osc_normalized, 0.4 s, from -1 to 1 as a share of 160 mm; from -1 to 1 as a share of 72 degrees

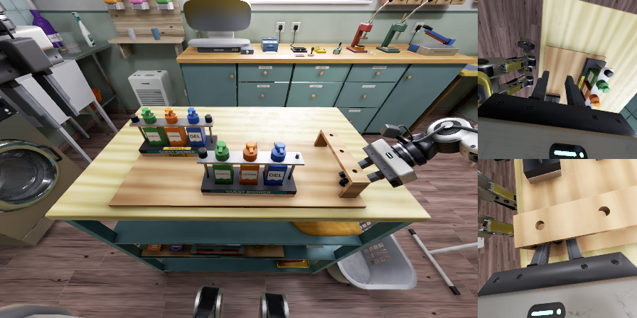R 417 -277 33, -6 67 -74, 100 8 0, 30. L 350 352 244, 0 0 -100, 100 2 0, 32. Base. Head 5 46. Camera 120 7 397, 69 6 -72, 8 -100 0

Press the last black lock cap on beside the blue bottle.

[0.000, 0.000, 0.000, 0.000, 0.000, -0.007, 0.72, 0.000, 0.000, 0.000, 0.000, 0.000, 0.000, 0.41, 0.000, 0.000, 0.000, 0.000, 0.000]
